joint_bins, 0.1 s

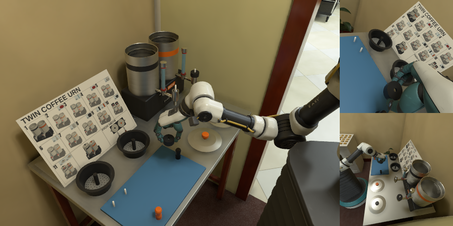R joints 5 18 110 14 -78 9, 465 -316 160, 0 0 -100, 100 -6 0, 34, tips 15 22 124, 24 71 125, 6 71 125, -11 42 56, -22 42 51. Torso joints 450. Base. Camera 419 346 833, 5 -77 -64, -100 -7 1

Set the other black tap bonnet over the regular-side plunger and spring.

128 137 128 123 125 151 53 128 128 128 128 128 128 128 128 128 128 128 128 128 128 128 128 128 128 128
